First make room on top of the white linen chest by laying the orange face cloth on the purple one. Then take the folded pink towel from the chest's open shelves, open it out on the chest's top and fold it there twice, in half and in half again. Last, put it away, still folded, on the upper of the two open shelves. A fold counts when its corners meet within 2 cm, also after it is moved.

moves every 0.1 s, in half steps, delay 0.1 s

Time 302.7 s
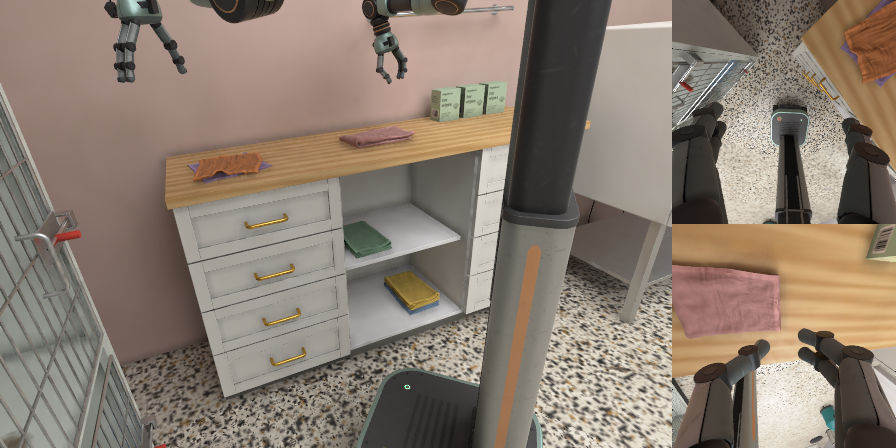C526 R550534619527596499587477544031t500476646i512523647m488523647e581475554 L404507465500600500541500591126t500575645i512426647m488426647e465477422

R502488496
hold
hold
hold
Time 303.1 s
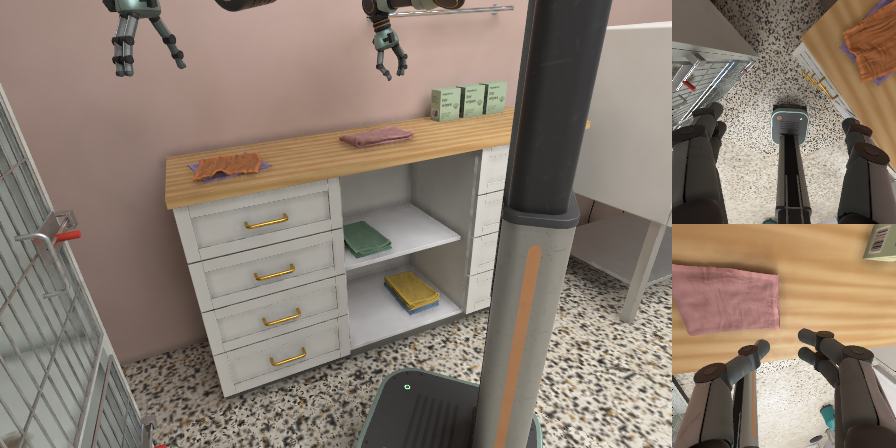C526 R550533619527596499587477544031t500476646i512523647m488523647e581473554 L404507465500600500541500591126t500575645i512426647m488426647e466475422

hold
R502498494498496502500t500495500i500505500m500505500
R498500492498490504500t500487500i500513500m500513500
R496502492496480504500t500479500i500521500m500520500
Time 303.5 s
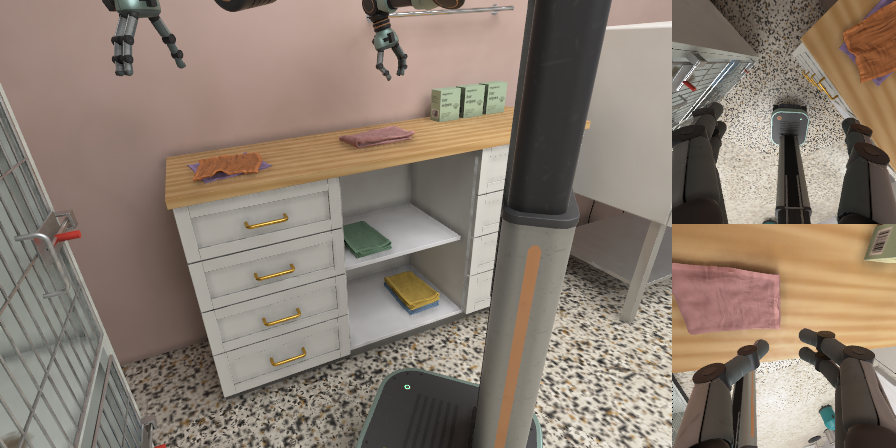C526 R550534619525597499586478547041t500470646i512528647m488528647e581473554 L404506465500600500541500591126t500575645i512426647m488426647e466475422

R492504490494472506500t500481500i500520500m500520500
R490508488494468508500
R490508490494466508500
R490508490494462506500
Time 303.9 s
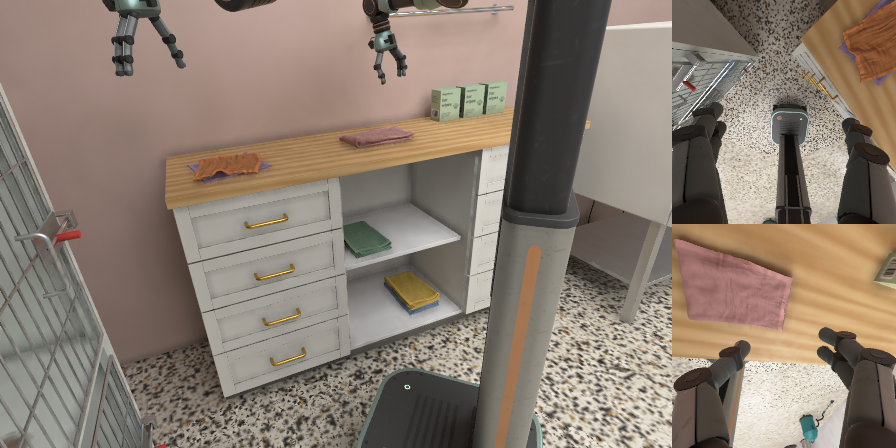C526 R547536617521598500573485566078t500452646i512547647m488547647e583473553 L404507465500600500541500591126t500575645i512426647m488426647e466475422

R488510488494462508500
R488512488494464508500
R488514490494464508500
R488514488496464508500
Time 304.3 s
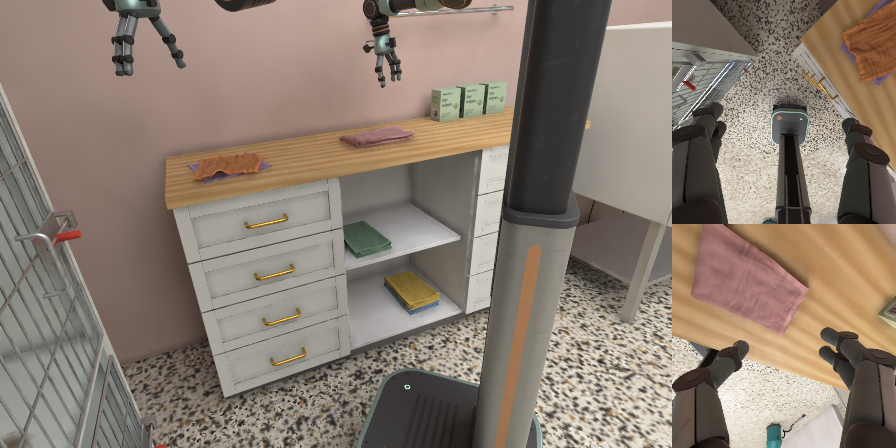C526 R544539616516599500552492585079t500452646i512548647m488548647e584474553 L404506465500600500541500591126t500575645i512426647m488426647e466475422

R490516488496464506500
R490518490496462506500
R488520490496462508500
R488522488498464508500
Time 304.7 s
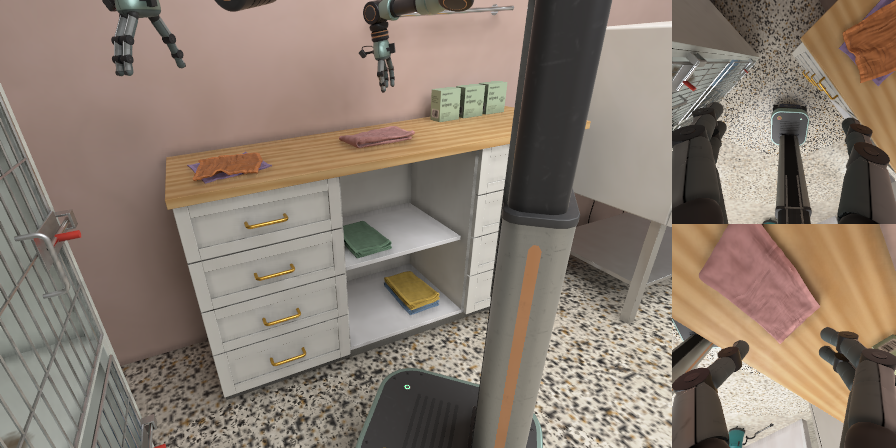C526 R541544614511599500527497596079t500452646i512548647m488548647e585475552 L404506465500600500541500591126t500575645i512426647m488426647e466475422

R490524488498464506500
R490528490498462506500
R488530490500464508500
R488536490500462508500
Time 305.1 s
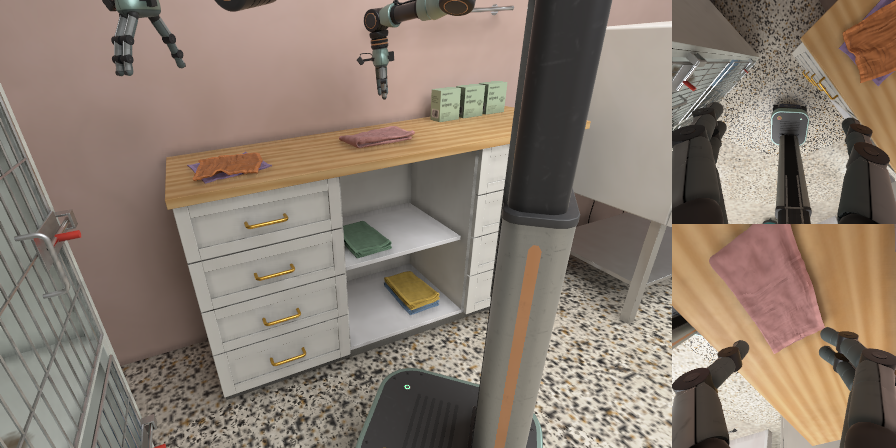C526 R538551612506600501500499600079t500452646i512548647m488548647e585478550 L404506465500600500541500591126t500575645i512426647m488426647e466475422

R488542488500462506500
R488552488500464506500
R488562490500466506500
R492570492502472506500
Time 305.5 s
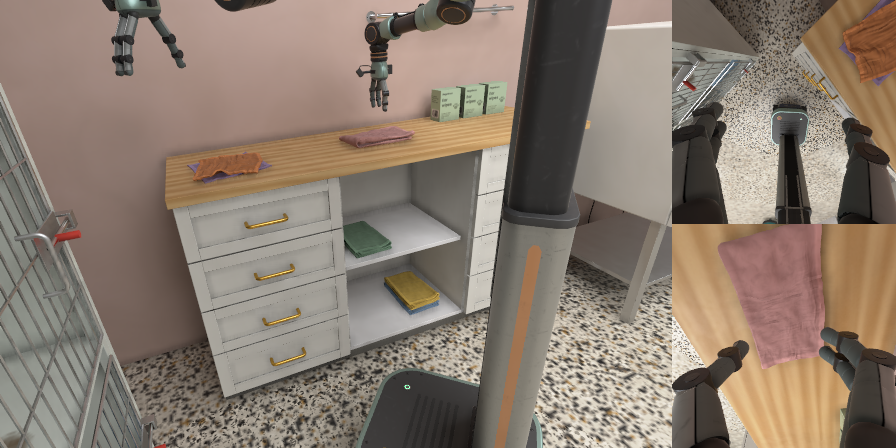C526 R535562611501600501473499596079t500452646i512548647m488548647e581485547 L404506465500600500541500591126t500575645i512426647m488426647e466475422

R494572494502480504500
R498560494
R500542494
R502532496
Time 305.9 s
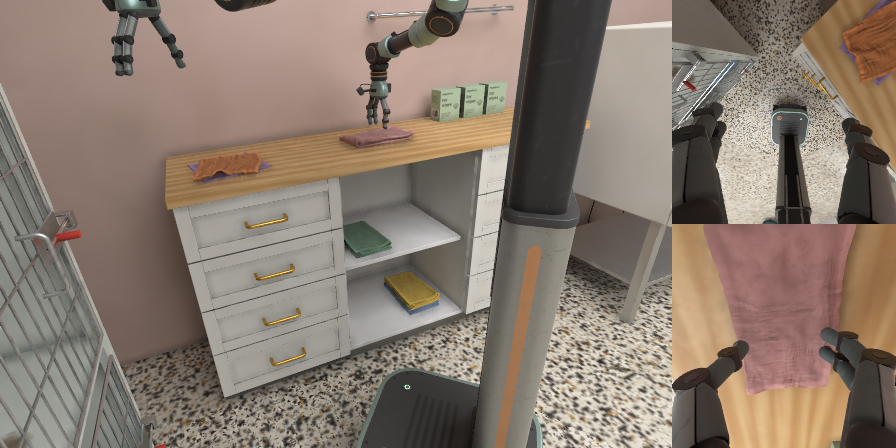C526 R534576610499600502464498593079t500452646i512548647m488548647e574490544 L404506465500600500541500591126t500575645i512426647m488426647e466475422

R502532496
R500528498
R500522498
R502512496
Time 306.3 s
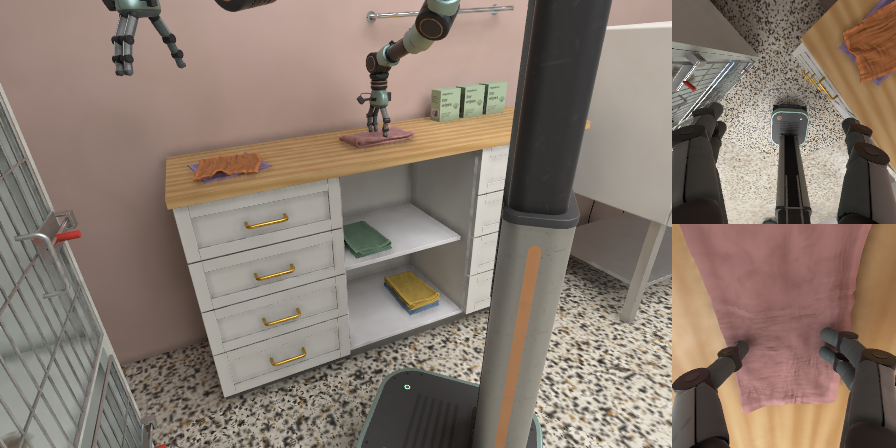C526 R534583610499600502464498593079t500451646i512548647m488548647e567491543 L404506465500600500541500591126t500575645i512426647m488426647e466475422

R502502496
Rt500499500
hold
hold
R500498494500504500500m500500499
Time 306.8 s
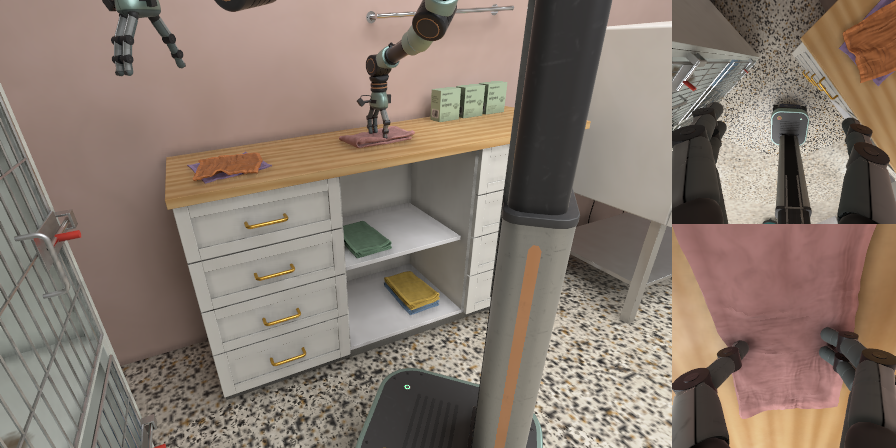C526 R534583610499600502464497593080t500451646i512548647m488548647e567492543 L404506465500600500541500591126t500575645i512426647m488426647e466475422

R500496490500510500500
R500496482498520500500t500499499
R501498476498528500500
R499498472498534500500
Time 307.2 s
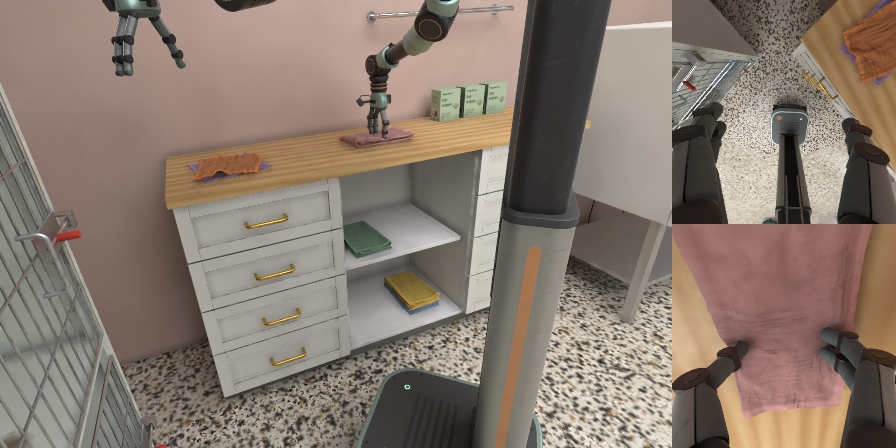C526 R534583608499600501477499597080t500451645i512548647m488549646e570493542 L404506465500600500541500591126t500575645i512426647m488426647e466475422

R499496470498538500500i500500499
R501496468498538500500
R501498470498538500500m500499501
R499498470498538500500t500500501i500499500
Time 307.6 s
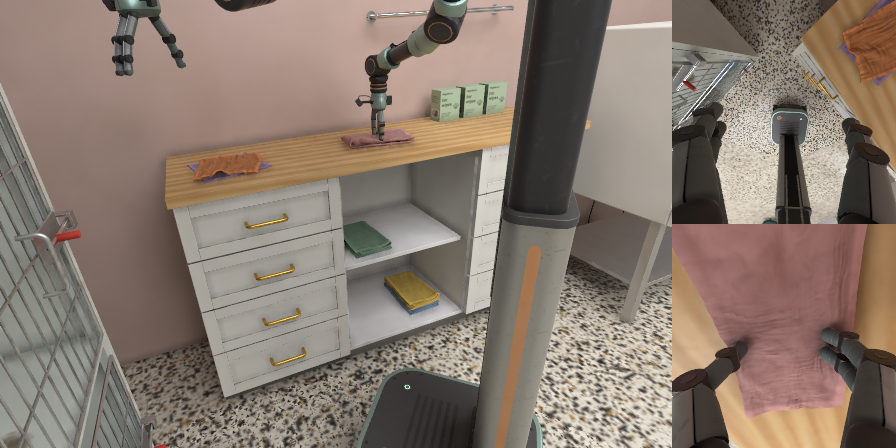C526 R534583602500600500505500600081t500451645i512548646m488549646e576494540 L404506465500600500541500591126t500575645i512426647m488426647e466475422

R499498468500540500500
R499498468500538500500
R499498468500538500500m500498500
R499496468498540500500i500499501
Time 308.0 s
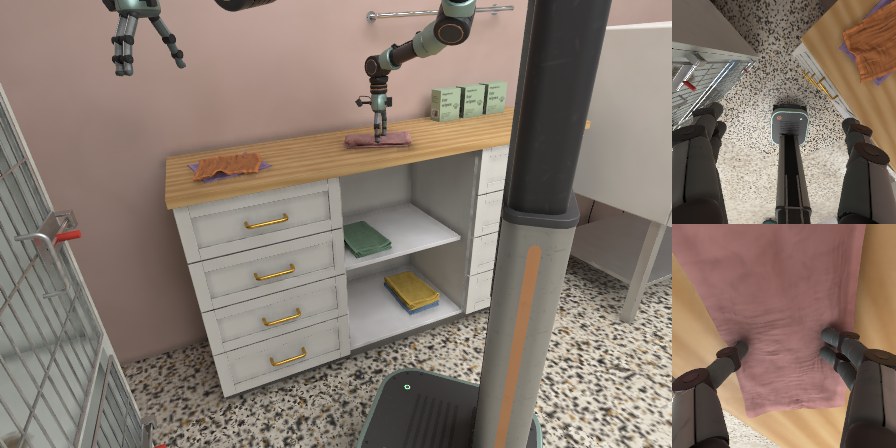C526 R533583596500600500530500595080t500451646i512548646m488549647e581495538 L404506465500600500541500591126t500575645i512426647m488426647e466475422

R501498470498540502500
R501498472500538502500
R499498470500538500500
R499498470500540500500
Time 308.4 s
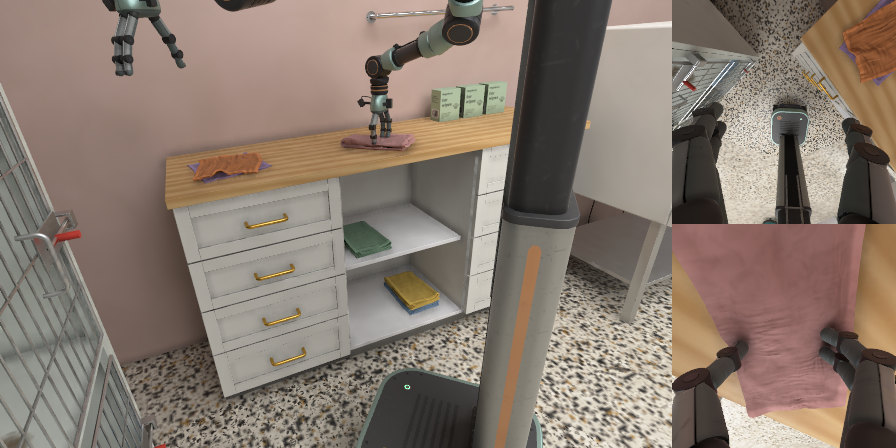C526 R533583590500600500559500581080t500451646i512548647m488548647e586496537 L404506465500600500541500591126t500575645i512426647m488426647e466475422

R499498470500538500500
R501496468500538500500
R501498464498538500500i500501500
R503498460500538500500
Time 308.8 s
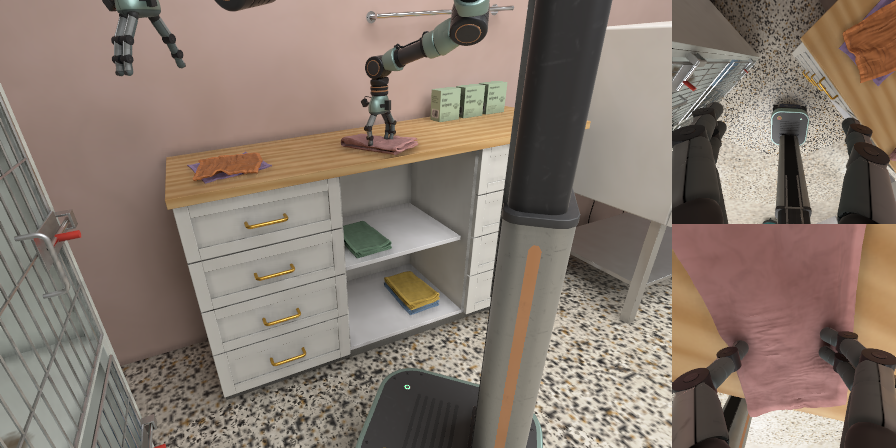C526 R533583583500600500580500561079t500451646i512547647m488548647e590496535 L404506465500600500541500591126t500575645i512426647m488426647e466475422

R503498456500538500500
R505498450500534500500
R507498446500530502500
R509498454498520502500
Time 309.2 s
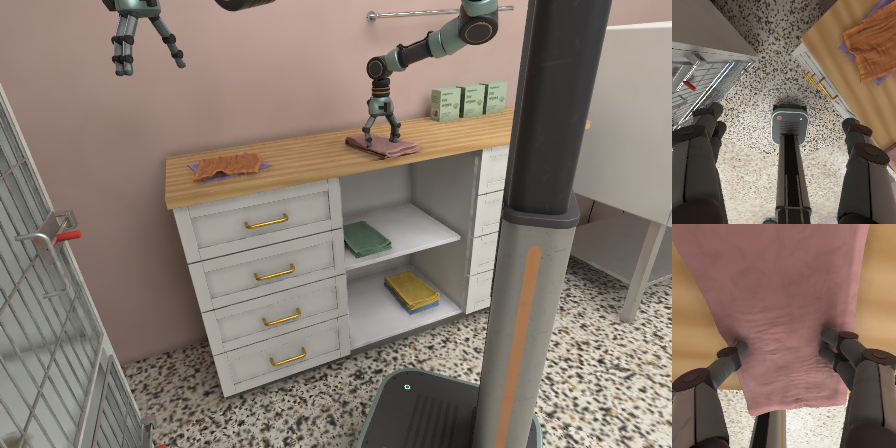C526 R533583575500600500591500541080t500451646i512548647m488547647e596495532 L404506465500600500541500591126t500575645i512426647m488426647e466475422

R507498468498514500500t500500499
R502498482
Rm500501500
hold
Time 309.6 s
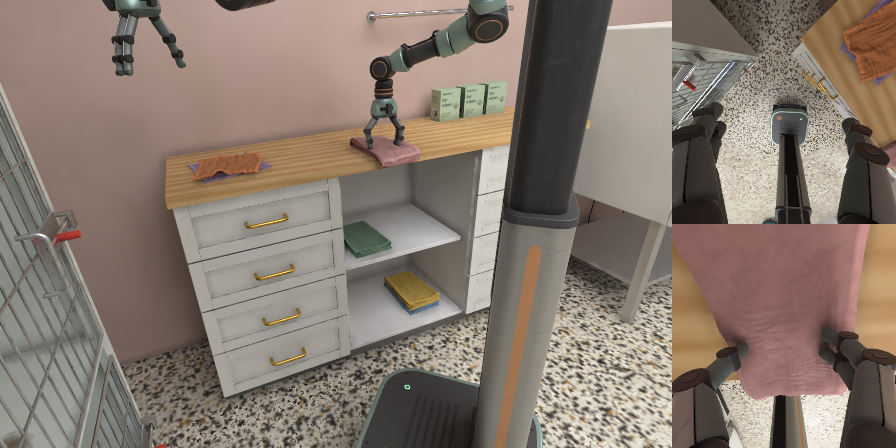C526 R534583569500600500594500533080t500451645i512548647m488547647e598495531 L404506465500600500541500591126t500575645i512426647m488426647e466475422

hold
Rt500500501
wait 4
Ri500499500m500499500
R502486498t500504500i500495500m500495500
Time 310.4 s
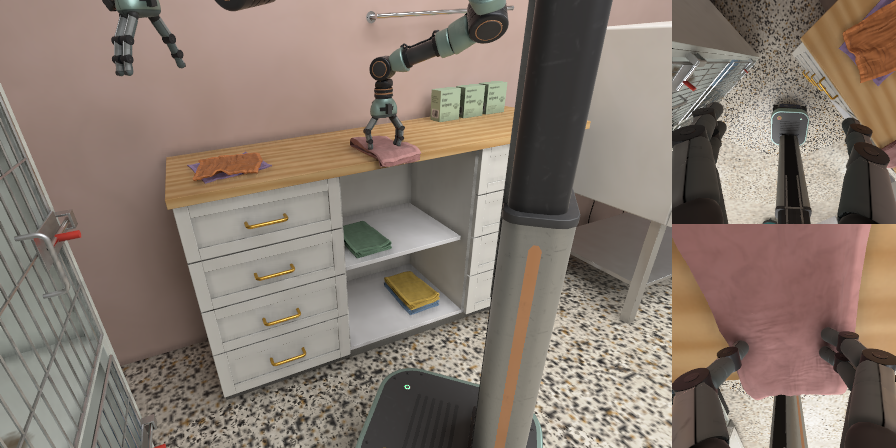C526 R534583569500600500594500533080t500451646i512548647m488548647e598495531 L404506465500600500541500591126t500575645i512426647m488426647e466475422

R502472498
R502456496500498500500
R502448494502494500500t500503500i500496500m500496500
R506460486506486502500t500516498i500487499m500487499
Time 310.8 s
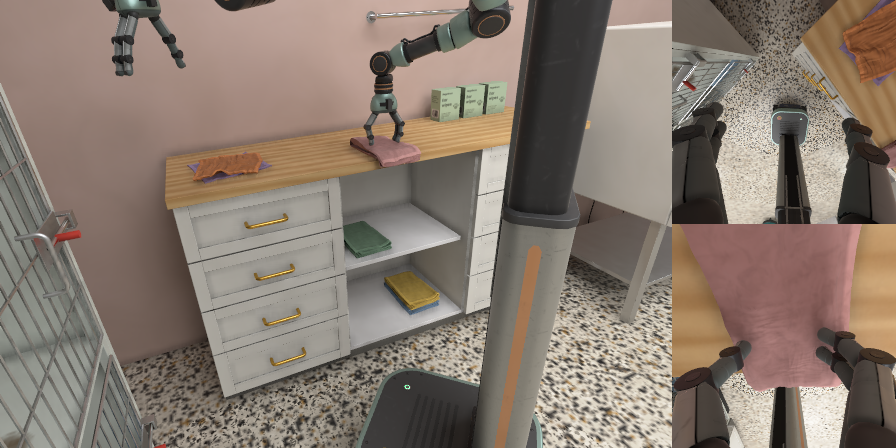C526 R534577569500600500594500534072t500455646i512544647m488544647e602488536 L404506465500600500541500591126t500575645i512426647m488426647e466475422

R508476478510478506500t500501500i500497500m500497500
R513486472514472506500i500503500m500503500
R513488470518468506500
R511490470520468506500m500504500
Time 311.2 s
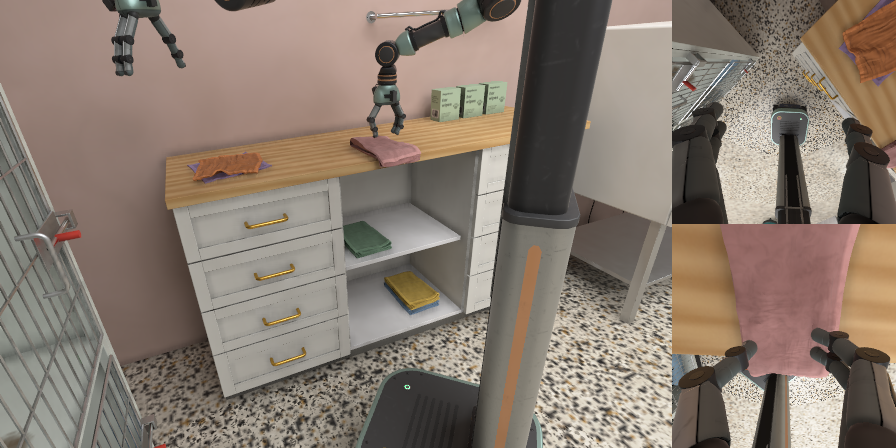C526 R536572565495600508587500550065t500458646i512540647m488540647e609479539 L404506465500600500541500591126t500575645i512426647m488426647e466475422

R511492470520468506500
R511494470520468504500
R511496472522468504500
R511496472522470502500
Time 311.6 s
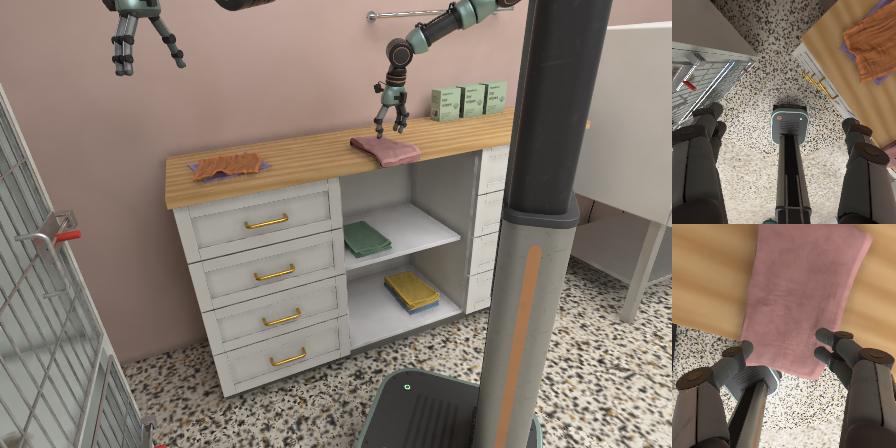C526 R538571559488597521572494569069t500457646i512542647m488542647e614474538 L404506465500600500541500591126t500575645i512426647m488426647e465475422

R513496472522470500500
R513496474524470501500
R511496474524472501500
R511498474526470499500
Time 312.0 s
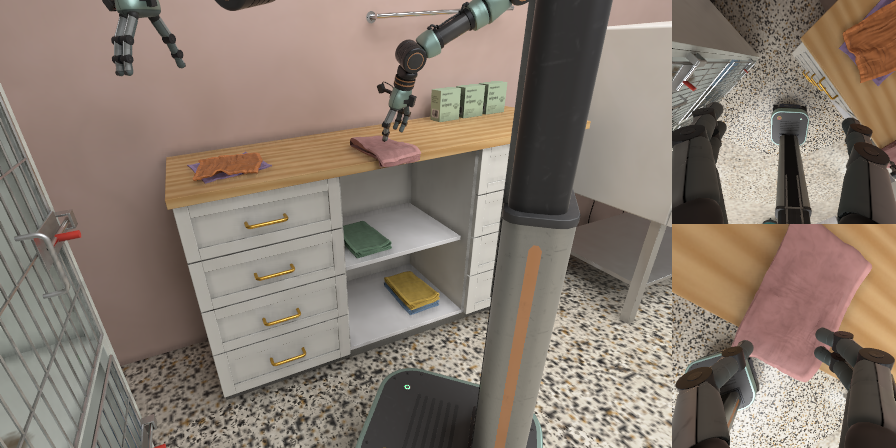C526 R540570554481592534555482581069t500457646i512542647m488542647e620476531 L404506465500600500541500591126t500575645i512426647m488426647e465475422

R511500476526472497500
R513502476526472497500
R513504476524472497500
R514508478524472495500
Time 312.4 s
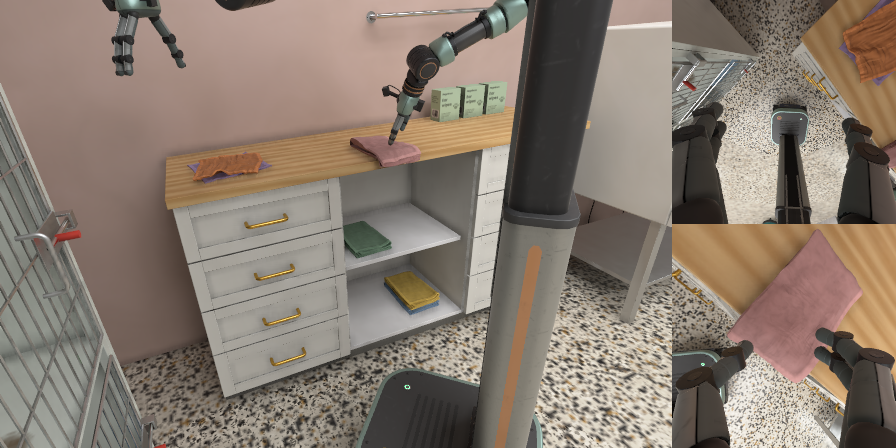C526 R542571550474585546536465586069t500457646i512542647m488542647e626481517 L404506465500600500541500591126t500575645i512426647m488426647e465475422

R516512478526472493500
R518516478526474493500
R520518478526474493500
R518518482528474493500
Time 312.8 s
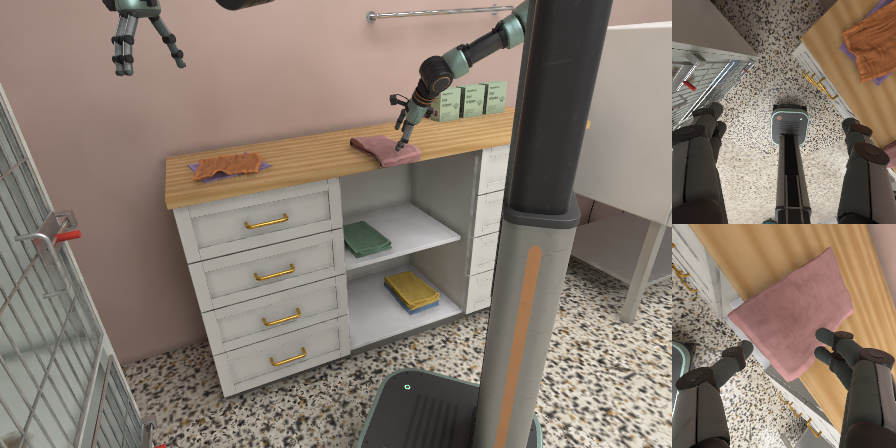C526 R545574546468577555517447583069t500457646i512542647m488542647e630486500 L404506465500600500541500591126t500575645i512426647m488426647e465475422

R518522482530476491500
R516524484528478491500
R514524484530478491500
R512524488532480493500
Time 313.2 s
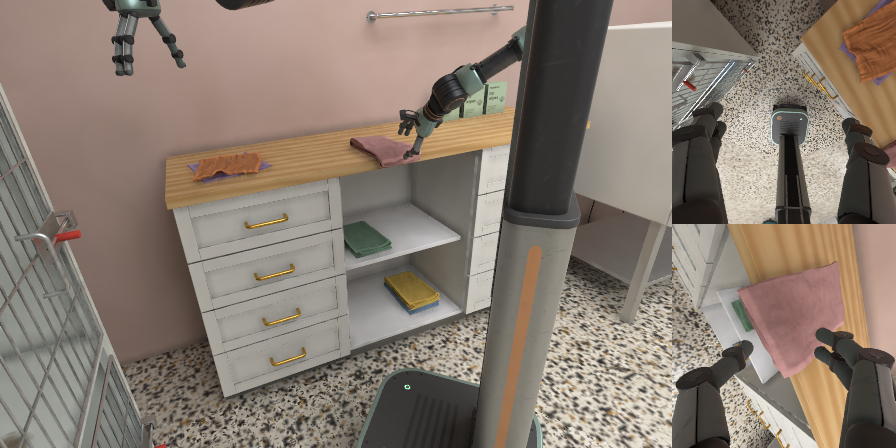C526 R549579543462566565498430571069t500457646i512542647m488542647e629490485 L404506465500600500541500591126t500575645i512426647m488426647e465475422

R510526490532482493500
R506528494534484493500
R500526500536486495500
R490526510536488499500
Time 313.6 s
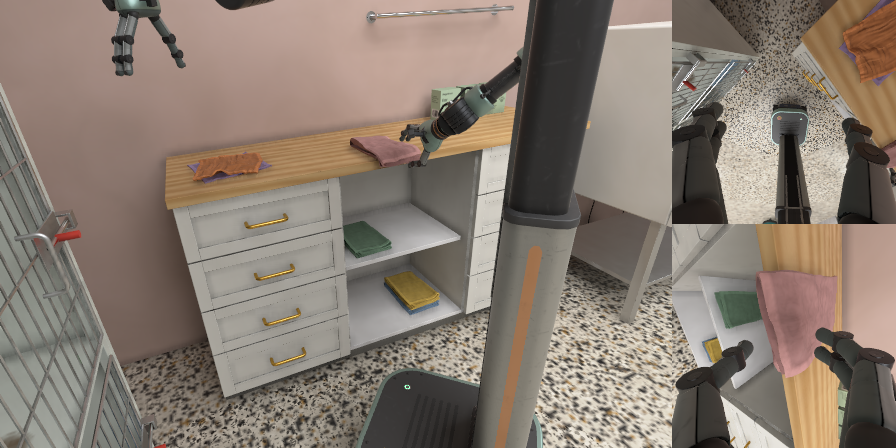C526 R550585542457551574486415551069t500457646i512542647m488542647e623497476 L404506465500600500541500591126t500575645i512426647m488426647e465475422

R480524520532490501500
R473520525524492501500
R475512531514496500500
R477506535
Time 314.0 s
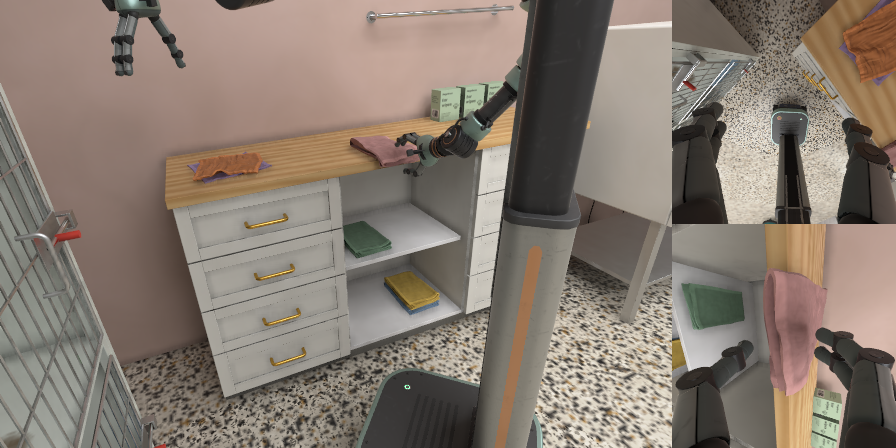C526 R545590548451535580484406531069t500457646i512542647m488542647e614505478 L404506465500600500541500591126t500575645i512426647m488426647e465475422

R483500532
R490490520
R496484508
R500480498
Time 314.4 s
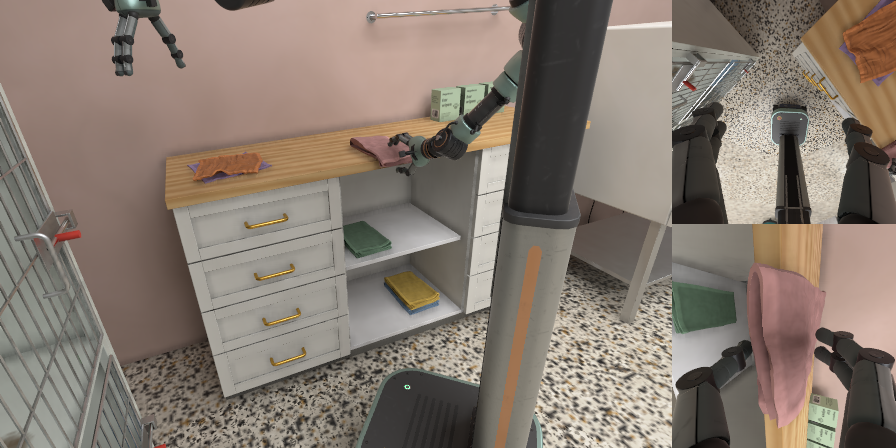C526 R542589553451534580484406530069t500457646i512542647m488542647e613506481 L404506465500600500541500591126t500575645i512426647m488426647e465475422

R502476494
R504474492
R504476492
R502478496
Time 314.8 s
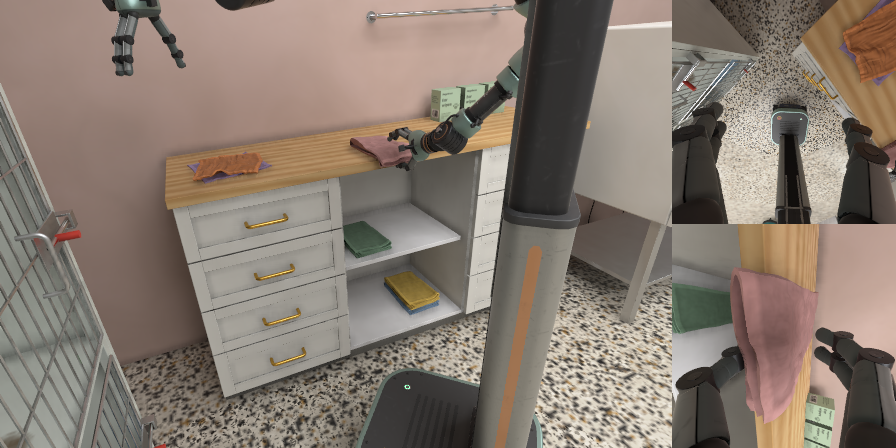C526 R543584552452535580484406530069t500456646i512542647m488542647e616503481 L404506465500600500541500591126t500575645i512426647m488426647e465475422

R500480498
hold
R502496498
hold
